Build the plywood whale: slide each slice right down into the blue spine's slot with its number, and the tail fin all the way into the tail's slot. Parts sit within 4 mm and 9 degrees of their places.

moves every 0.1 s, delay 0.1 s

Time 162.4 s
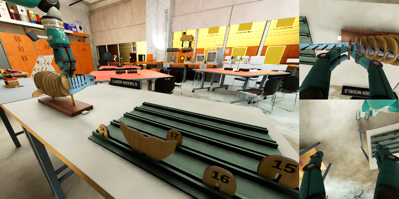C520 R591433208501600500424501565126t500425646i512574647m488574647e563404145 L414508367506600498414506550009t500514645i512488647m488487646e379452300 E541520

L514465492500507500500t500509501i500491500
L531470483501510499500e501500501
L545481474501512499500t500501500e503501504
L552495470500514499500
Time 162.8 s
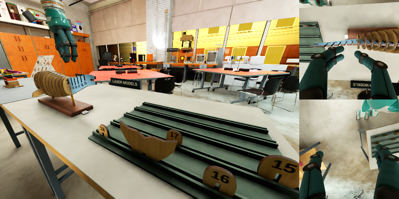C520 R591433208501600500424501565126t500425646i512574647m488574647e563404145 L423496362507600499420506559026t500522646i512479647m488480646e379452301 E541520

L554506469500515499500
L555512468500516498500
L554514469500518498500
L554514469500519498500
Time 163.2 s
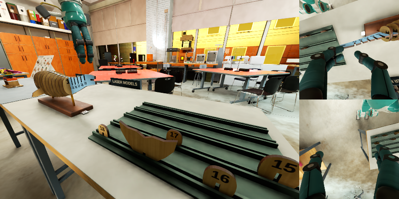C520 R591432208501600500424501565126t500425646i512574647m488574647e563404145 L449499347508600498439506579026t500522645i512479647m488479646e384448305 E541520

L554513469500519497500
L554513468500520497500
L554513469500520497500e534479519
L554513469500520497500
